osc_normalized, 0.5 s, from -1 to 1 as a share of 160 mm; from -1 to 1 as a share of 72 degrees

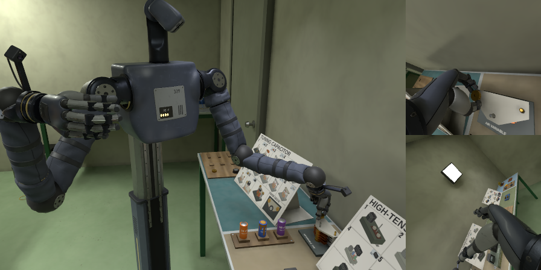R 424 -315 602, 32 95 -4, 95 -32 -1, 96, tips 15 -12 123, 21 106 124, 4 106 125, -13 107 122, -28 104 102. L 507 422 84, -1 -1 -100, 19 -98 1, 27, tips 15 -25 124, 24 -67 125, 6 -67 125, -10 -40 59, -21 -40 53. Base. Camera 939 -496 711, -75 58 -32, 62 79 0

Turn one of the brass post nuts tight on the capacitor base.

[0.000, 0.000, 0.000, 0.000, 0.000, 0.000, -1.00, 0.000, 0.000, 0.000, 0.000, 0.000, 0.000, 0.000, 0.000, 0.000, 0.000, 0.000, 0.000, 0.000, 0.000, 0.000, 0.000, -0.004, 0.000, 0.002, -0.003, 0.186, 0.87, 0.006, -0.059, -0.018, -0.010, 0.021, -0.010, 0.000, 0.014, -0.016, 0.000, -0.002, -0.036, 0.006, -0.006, -0.024, 0.000, 0.000, 0.000]
